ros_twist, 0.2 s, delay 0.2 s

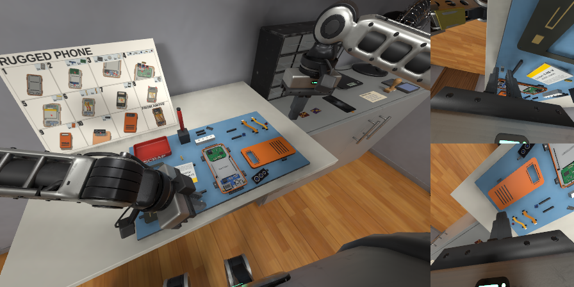R 407 -328 140, 0 0 -100, 24 97 0, 0. L 275 -20 36, 9 -51 -85, 98 18 0, 16. Base. Head -15 47. Camera 117 -20 411, 65 -17 -74, -26 -97 0

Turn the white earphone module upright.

right_twist: {linear: {x: 0.000, y: 0.000, z: 0.000}, angular: {x: 0.00, y: 0.00, z: 0.00}}
right_gripper: {position: 0.000}
left_twist: {linear: {x: 0.001, y: 0.000, z: -0.009}, angular: {x: 0.00, y: 0.00, z: 0.00}}
left_gripper: {position: 0.016}
cmd_vel: {linear: {x: 0.000, y: 0.000}, angular: {z: 0.00}}
head: {pan: 0.00, tilt: 0.00}
